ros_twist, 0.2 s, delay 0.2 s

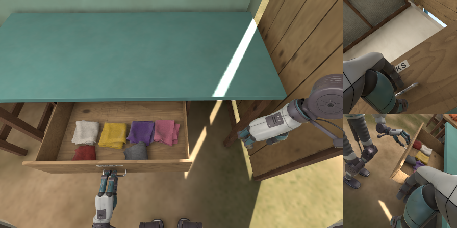R 379 -306 887, 1 -25 -97, 1 97 -25, 43, tips 21 26 153, 30 90 154, 6 90 154. L 299 254 656, 93 0 -36, -36 0 -93, 30, tips 21 -33 153, 29 -83 155, 6 -83 154. Base. Head 0 60. Camera 175 0 1440, 50 0 -87, 0 -100 0

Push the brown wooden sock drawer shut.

right_twist: {linear: {x: 0.000, y: 0.000, z: 0.000}, angular: {x: 0.00, y: 0.00, z: 0.00}}
right_gripper: {position: 0.043}
right_thumb: {thumb_x: 0.000, thumb_y: 0.000, thumb_z: 0.000}
right_index: {index_x: 0.000, index_y: 0.000, index_z: 0.000}
right_middle: {middle_x: 0.000, middle_y: 0.000, middle_z: 0.000}
left_twist: {linear: {x: 0.000, y: 0.000, z: 0.000}, angular: {x: 0.00, y: 0.00, z: 0.00}}
left_gripper: {position: 0.015}
left_thumb: {thumb_x: 0.001, thumb_y: -0.016, thumb_z: 0.000}
left_index: {index_x: 0.000, index_y: 0.017, index_z: 0.000}
left_middle: {middle_x: 0.000, middle_y: 0.023, middle_z: 0.000}
cmd_vel: {linear: {x: 0.000, y: 0.000}, angular: {z: 0.00}}
head: {pan: 0.00, tilt: 0.00}
